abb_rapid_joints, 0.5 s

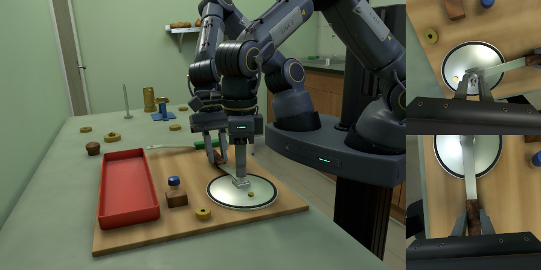R joints 2 40 23 102 -29 38 -36, 480 -44 30, 10 32 -94, 95 -30 0, 25. L joints -47 55 -55 83 26 63 137, 528 106 65, 0 0 -100, -60 -80 0, 19. Torso joints 478. Base. Camera 907 566 332, -51 -80 -30, -83 55 -6
T_ROB_R: MoveAbsJ [2.4,39.8,23.0,102.2,-28.6,38.3,-36.1], vmax, fine, tool0;
T_ROB_R: g_MoveTo 25.0;
T_ROB_L: MoveAbsJ [-47.1,55.0,-55.4,82.9,25.7,63.1,136.7], vmax, fine, tool0;
T_ROB_L: g_MoveTo 19.4;
Set_torso [478.0];
Set_base [0.0,0.0,0.0];

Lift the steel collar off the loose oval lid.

T_ROB_R: MoveAbsJ [2.4,36.7,24.8,101.1,-26.5,42.5,-36.7], vmax, fine, tool0;
T_ROB_R: g_MoveTo 0.0;
T_ROB_L: MoveAbsJ [-50.2,49.9,-58.6,80.9,22.3,70.1,138.1], vmax, fine, tool0;
T_ROB_L: g_MoveTo 0.4;
Set_base [-0.1,0.0,0.0];
